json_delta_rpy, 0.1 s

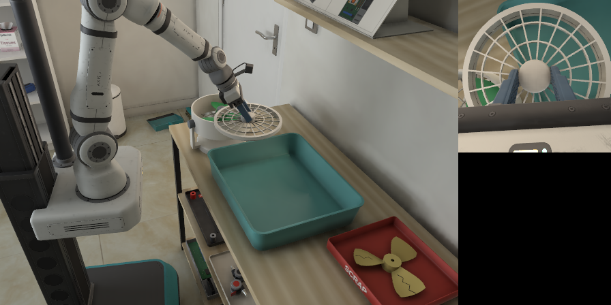R 541 138 224, 52 -7 -85, -13 -99 0, 45. Base. Camera 293 -967 866, 14 80 -58, 99 -16 2

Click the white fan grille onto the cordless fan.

{"arm": {"position": {"x": -8.6, "y": 21.3, "z": 3.6}, "rotation": {"roll": 0.1, "pitch": -0.2, "yaw": 2.0}, "grip": 0.32}}
